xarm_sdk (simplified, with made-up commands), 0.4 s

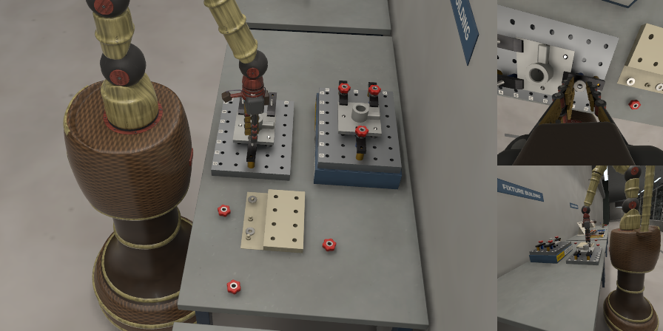R 403 22 129, 0 0 -100, 26 -97 0, 26. Base. Camera 494 -1280 1427, -5 67 -74, 100 8 0
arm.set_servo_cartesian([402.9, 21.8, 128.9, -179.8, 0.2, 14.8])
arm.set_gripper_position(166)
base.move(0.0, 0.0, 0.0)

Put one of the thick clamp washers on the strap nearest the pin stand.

arm.set_servo_cartesian([403.9, 21.6, 118.5, -179.8, 0.2, 14.8])
arm.set_gripper_position(108)
base.move(0.1, -0.2, 0.0)
